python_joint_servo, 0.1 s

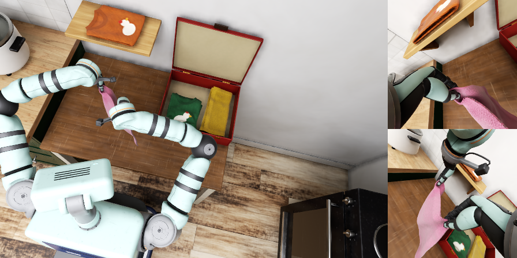R joints 112 41 -52 107 117 -117 114, 453 35 1142, -2 10 -100, 95 30 0, 0, tips 12 32 106, 19 43 106, 4 39 104. L joints 115 62 -74 95 127 -119 127, 554 164 1103, -15 -14 -98, -86 -47 20, 0, tips 12 -33 105, 18 -42 106, 2 -39 104. Torso joints 188. Base. Camera 75 -221 2036, 40 -2 -92, 23 -96 12
right.servo_j([1.952, 0.709, -0.905, 1.864, 2.041, -2.045, 1.983])
right.gripper.move(0.000)
right.move_thumb(0.012, 0.032, 0.106)
right.move_index(0.019, 0.043, 0.106)
right.move_middle(0.004, 0.039, 0.104)
left.servo_j([2.012, 1.078, -1.295, 1.653, 2.222, -2.076, 2.216])
left.gripper.move(0.000)
left.move_thumb(0.012, -0.033, 0.105)
left.move_index(0.018, -0.042, 0.106)
left.move_middle(0.002, -0.039, 0.104)
torso.move(0.188)
base.move(0.000, 0.000, 0.000)

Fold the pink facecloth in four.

right.move_thumb(0.017, 0.067, 0.087)
right.move_index(0.014, 0.019, 0.093)
right.move_middle(0.004, 0.030, 0.099)
left.gripper.move(0.008)
left.move_thumb(0.013, -0.026, 0.105)
left.move_index(0.017, -0.053, 0.107)
left.move_middle(0.002, -0.050, 0.105)
